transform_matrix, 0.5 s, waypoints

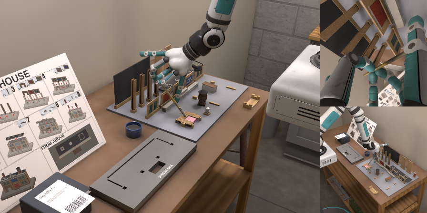R 611 -34 132, 65 25 -72, -18 97 17, 3, tips 0 -8 132, 100 -32 140, 6 8 133, -6 8 133, -100 -33 140. Base. Camera -16 952 690, 45 -74 -49, -84 -54 4
matrix: -0.737 -0.184 0.650 0.611 -0.020 0.968 0.251 -0.034 -0.676 0.172 -0.717 0.132; gripper: 0.003; thumb: 0.000 -0.008 0.132; index: 0.100 -0.032 0.140; middle: 0.006 0.008 0.133; ring: -0.006 0.008 0.133; little: -0.100 -0.033 0.140
base: 0.000 0.000 0.000

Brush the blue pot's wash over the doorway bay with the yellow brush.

matrix: -0.736 -0.184 0.651 0.629 -0.016 0.967 0.255 -0.034 -0.676 0.178 -0.715 0.131; gripper: 0.000; thumb: 0.000 -0.001 0.127; middle: 0.000 0.001 0.126; ring: -0.003 0.003 0.130; little: -0.100 -0.032 0.140
